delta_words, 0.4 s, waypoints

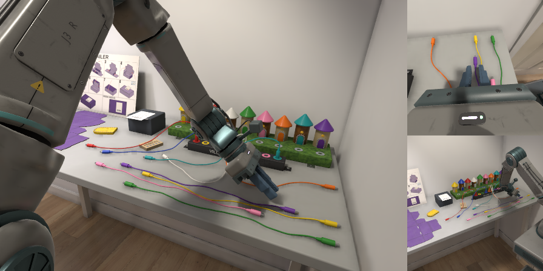R 174 331 461, 70 65 -30, -39 0 -92, 16. Base. Camera 1228, 1 38 92, 100 -3 0

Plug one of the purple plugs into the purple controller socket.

R right 33 down 23 near 14 tipaway 0 B500500500
